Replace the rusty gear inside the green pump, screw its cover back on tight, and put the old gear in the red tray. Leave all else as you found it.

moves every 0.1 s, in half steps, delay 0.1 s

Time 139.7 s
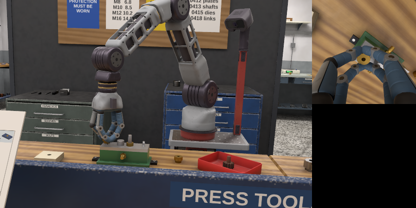C510 R465568498500600501584499554000t518491644i518502645m482505643r482499644e515456561

R498500500500600500500m500487494
R500502500500608500500r500516492
R500502500500610500500i500482491
R498502502500610500500
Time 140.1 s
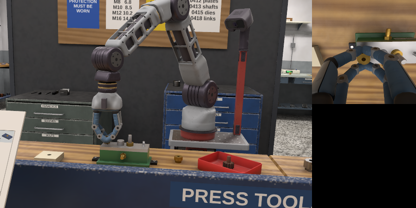C510 R465568498501600501600499493000t519491644i518503645m482506643r482499644e515456561

R498502502500610500500t500509496r500517491
R498502502500608500500i500483491m500486494
R500502502500608500500
R500502502500610500500
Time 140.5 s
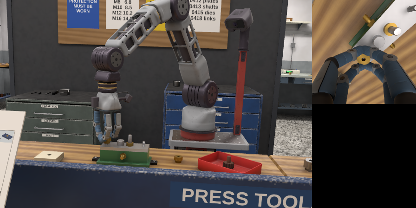C510 R465568498501600500555500417000t519493644i518501645m482506644r482500645e515456561

R500502502500610500500m500485493r500517490
R500502502500610500500
R500502502500608500500
R500502502500608500500
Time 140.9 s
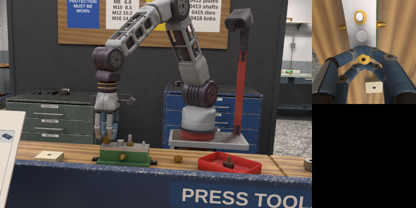C510 R465568498500600500477500403000t519493644i518501645m482506644r482500645e515456561

R500502502500610500500
R500502502500610500500
R502502502500608500500
R502502502500608500500
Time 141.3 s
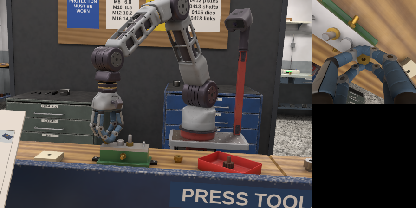C510 R465568498500600500413500450000t519493644i518501645m482506644r482500645e515456561

R502502502500610500500
R500502500500610500500
R500502500500608500500
R502502500498608500500
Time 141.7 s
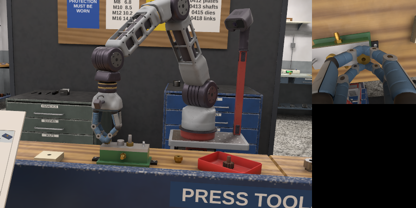C510 R465568498500600501404500529000t519493644i518501645m482506644r482500645e515456561

R502502500498610500500
R500502500500610500500
R500502498500608500500
R500502498500608500500
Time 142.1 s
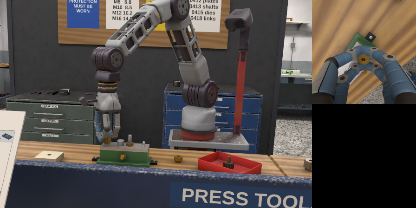C510 R465568499500600501455500589000t519492644i518501645m482506644r482500645e515456561

R500502498500606500500
R500502498500592500500
R500502498500570500500
R500502498500540500500
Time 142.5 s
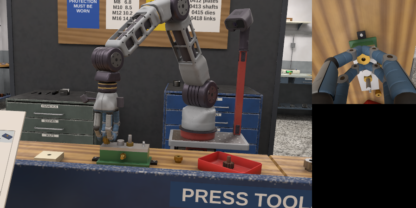C510 R465569499501600501529499596000t519493644i518501645m482506644r482500645e515456561

hold
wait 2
R500500500500500500500
hold
hold
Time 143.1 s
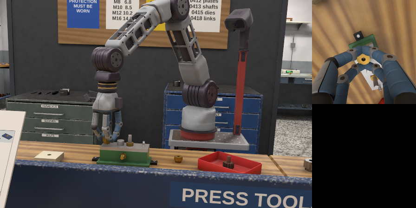C510 R465568499501600501546499589000t519492644i518501645m482506644r482500645e515456561

hold
R500500500
hold
Rm500486493
Rt499507496i500484491m500487493r500516490
Rt500506496i500486491m500488493r500515490
R500502500500498500500t500501498i500494495m500495496r500506494
R498500498500494502500t500494501i500508500m500506501r500492500
R498498498500490502500t499489502i500518503m500513503r500483502
